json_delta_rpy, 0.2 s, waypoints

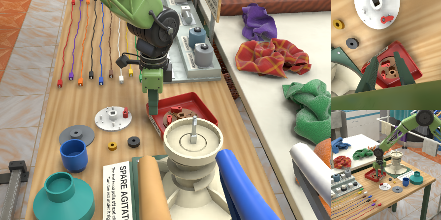R 917 119 53, 0 1 -100, 63 78 0, 39. Camera 480 -495 665, 47 61 -64, 80 -61 1

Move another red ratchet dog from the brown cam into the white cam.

{"arm": {"position": {"x": 22.9, "y": -30.3, "z": -5.1}, "rotation": {"roll": -0.1, "pitch": -0.1, "yaw": 0.0}}}
